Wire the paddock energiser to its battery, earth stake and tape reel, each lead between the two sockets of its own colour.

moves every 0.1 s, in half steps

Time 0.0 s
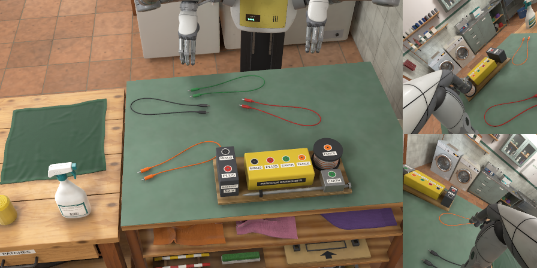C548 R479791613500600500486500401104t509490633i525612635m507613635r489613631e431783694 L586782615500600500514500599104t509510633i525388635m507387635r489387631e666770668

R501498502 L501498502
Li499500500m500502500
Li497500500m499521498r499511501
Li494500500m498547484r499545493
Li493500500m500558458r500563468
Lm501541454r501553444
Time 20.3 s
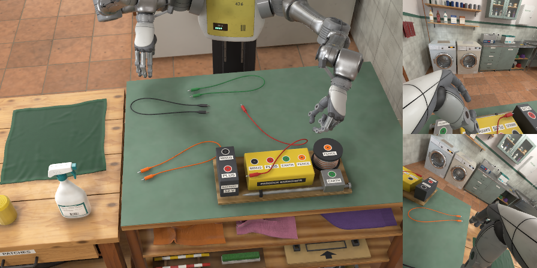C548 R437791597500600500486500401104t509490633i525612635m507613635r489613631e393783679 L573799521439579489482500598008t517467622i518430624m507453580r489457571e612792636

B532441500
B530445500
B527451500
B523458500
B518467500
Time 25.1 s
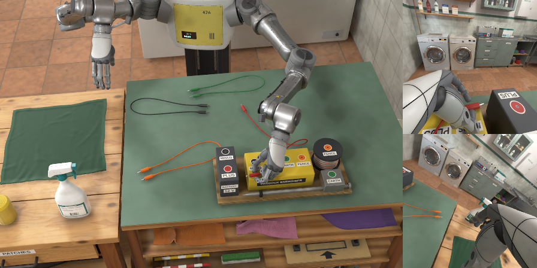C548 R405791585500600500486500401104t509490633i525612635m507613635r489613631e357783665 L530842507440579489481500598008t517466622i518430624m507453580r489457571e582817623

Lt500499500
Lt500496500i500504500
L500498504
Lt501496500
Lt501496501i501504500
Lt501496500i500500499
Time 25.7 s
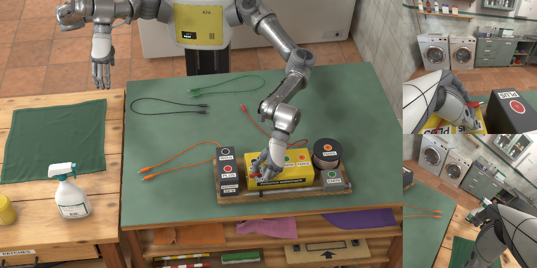C548 R405791585500600500486500401104t509490633i525612635m507613635r489613631e357783665 L530842507440579489481500598001t518461622i518433625m507453580r489457571e582817623

Lt501495500i500500499
Lt500499500i500502499
Lt501494498i501509497m500500498r500500499
Lt502490496i502515494m500500496r500500497
Lt501487494i503517492
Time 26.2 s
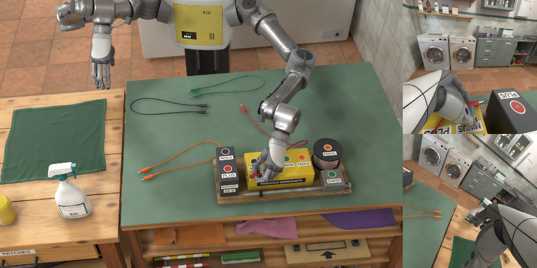C548 R405791585500600500486500401104t509490633i525612635m507613635r489613631e357783665 L530842507440579489481500598000t518457622i518434624m507453577r489457569e582817623

Lt501487494i504518491m500500497r500500497
Lt501486494i504519490m500500497r500500497
Lt501485493i503521489m500500497r500500497
Lt501483492m500500497r500499497
Lt502482492i500518491m500500497r500499497
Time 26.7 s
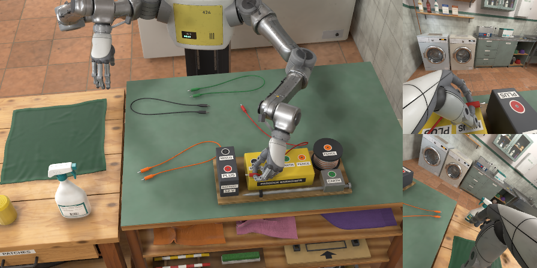C548 R405791585500600500486500401104t509490633i525612635m507613635r489613631e357783665 L530842507440579489481500598000t518458622i522437623m507453573r489456565e582817623

Lt502482492m500500497r500499497
Lt502482492i502517491m500500497r500499497
Lt502482492m500499497
Lt502482492r500499498
Lt502482491i502518490m500499499r500499499
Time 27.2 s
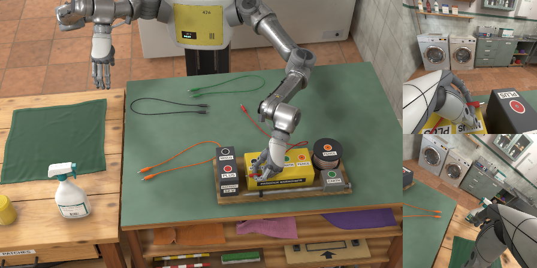C548 R405791585500600500486500401104t509490633i525612635m507613635r489613631e357783665 L530842507440579489481500598000t518458622i521436624m507452568r489455561e582817623

Lt502482491m500499499r500499499
L499490503t502482492
L499476503t502482492
L499460503497502497500t502482492
L498454505493508488500t502482492
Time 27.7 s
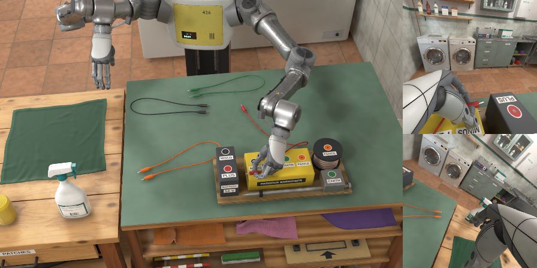C548 R405791585500600500486500401104t509490633i525612635m507613635r489613631e357783665 L530837507441580488482502598000t518458622i519436623m507451568r489454560e582816623

L495454504488514479500t502482492
L493456505484518474500t502482492i503517491
L493464505483518472500t502482492e487472494
L493466505485518472500t502482492
L491468505484518470500t502482492
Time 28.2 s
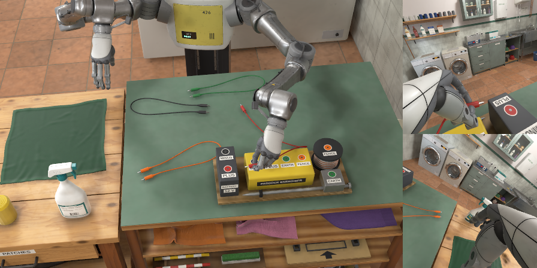C548 R405791585500600500486500401104t509490633i525612635m507613635r489613631e357783665 L529828507459590485500517599000t518458622i519436623m507451568r489454560e580808622

L489470506482520470500t502482492
L489472506482520470500t502482492
L491472505483520472500t502482492
L491474505483518472500t502482492
L489474506483518472500t502482492
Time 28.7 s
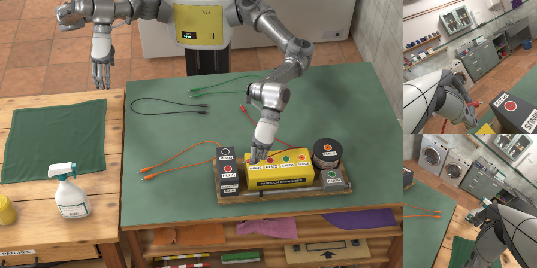C548 R405791585500600500486500401104t509490633i525612635m507613635r489613631e357783665 L528822507480595476523529593000t518458622i519436623m507451568r489454560e579804622

L488476507482518470500t502482491
L486478508484520470500t502482491
L485480506484520470500t502482491
L483480506483520472500t502482492
L481482507483518472500t502482492
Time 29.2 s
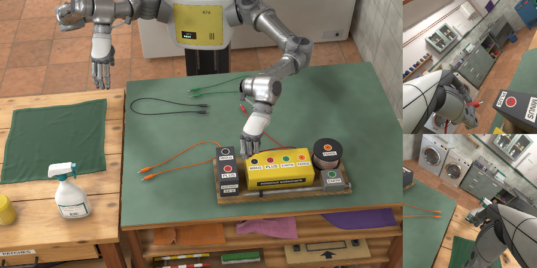C548 R405791585500600500486500401104t509490633i525612635m507613635r489613631e357783665 L524817508500593463547533582000t518458622i519436623m507451568r489454560e578801622

L479484508483518472500t502482492
L478488509482518470500t502482491
L476492509482520470500t502482491e490490495
L476492509485520472500t502482491
L476494509485520472500t502482492
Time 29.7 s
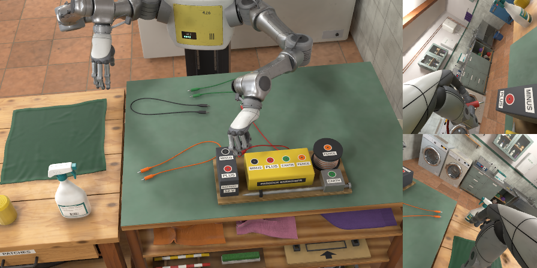C548 R405791585500600500486500401104t509490633i525612635m507613635r489613631e357783665 L519814508516584448568529568000t518458622i519436623m507451568r489454560e578799622

L473498508483518472500t502482492
L471500509483518472500t502482491
L471502509483520472500t502482491
L471502509482520470500t502482491
L473510508482520470500t502482491
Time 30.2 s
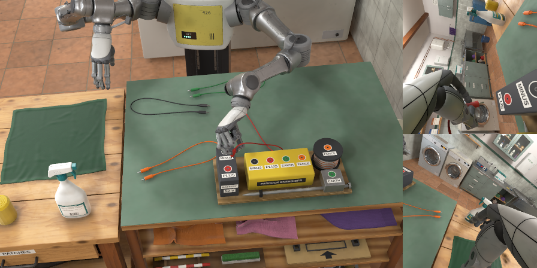C548 R405791585500600500486500401104t509490633i525612635m507613635r489613631e357783665 L512814509526569433584518551000t518458622i519436623m507451568r489454560e577799622

L474518510485518472500t502482491
L479530508486516475500t502482491
L487542505490510485500t502482491
L495548504495506493500t502482491
L499542503t502482491
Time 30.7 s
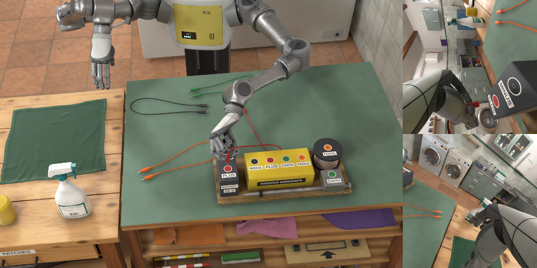C548 R405791585500600500486500401104t509490633i525612635m507613635r489613631e357783665 L508824510529559424591508541000t518458622i519436623m507451568r489454560e577804621

L501526502t502482491
L501510502500500500500t502482491
Lt502482491
Lt502482491
Lt502482491
Lt502482491
Lt502482491
L503498503t502482491
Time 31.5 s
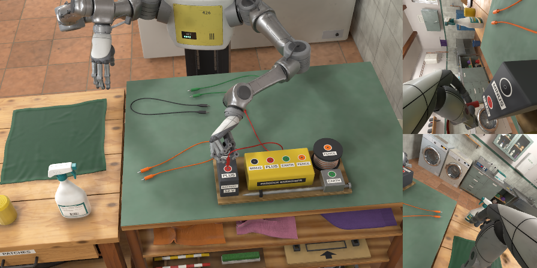C548 R405791585500600500486500401104t509490633i525612635m507613635r489613631e357783665 L508826510529559424591508541000t518458622i519436623m507451568r489454560e577806621

Lt502482491
Lt502482491
Lt502482491
Lt502482491
Lt502482491
L501498504t502481491
L500500506t502481491
L502504506t501482491
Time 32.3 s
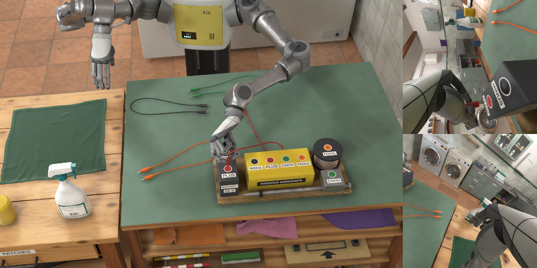C548 R405791585500600500486500401104t509490633i525612635m507613635r489613631e357783665 L509826510529559424591508541000t518458622i519436623m507451568r489454560e578807621

L501508504t501482491
L501510504t501481491
L500508504t501481491
L501506504t501481491
L501504502t501482491e495502498
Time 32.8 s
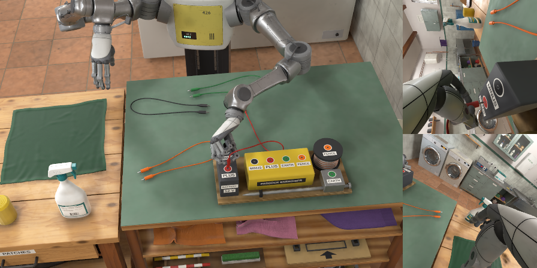C548 R405791585500600500486500401104t509490633i525612635m507613635r489613631e357783665 L509829511529559424591508541000t518458622i519436623m507451567r489454560e578808621

L501506502499500498500t501481491e492498497
L499504503500500496500t501481491
L496504501503500492500t501481491
L496502500504500488500t501481491
L496502501504500488500t501481491
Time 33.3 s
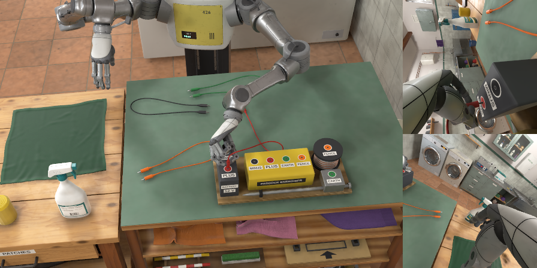C548 R405791585500600500486500401104t509490633i525612635m507613635r489613631e357783665 L508830510532558425591503541000t518458622i519436623m507451567r489454560e576806621

Lt501481491
Lt501481491
Lt501481491
Lt501481491
L501504502t503473485i505525485m500500501r500500501
